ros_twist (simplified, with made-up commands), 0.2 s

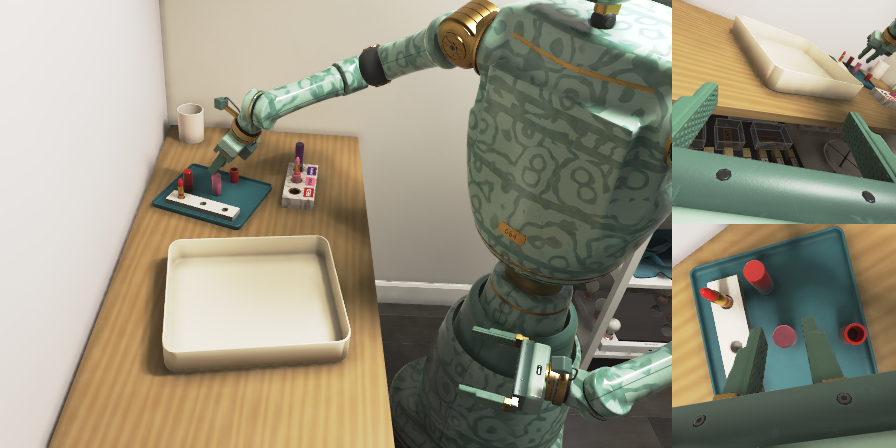R 373 -674 89, 26 -46 -85, -87 -50 0, 32. L 350 104 100, 51 -86 -7, -84 -51 19, 110. Camera 1052 468 904, -56 -58 -59, -76 64 9

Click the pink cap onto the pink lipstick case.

right_twist: {linear: {x: 0.018, y: -0.009, z: -0.021}, angular: {x: 0.00, y: 0.00, z: 0.00}}
right_gripper: {position: 0.032}
left_twist: {linear: {x: 0.000, y: 0.000, z: 0.000}, angular: {x: 0.00, y: 0.00, z: 0.00}}
left_gripper: {position: 0.110}
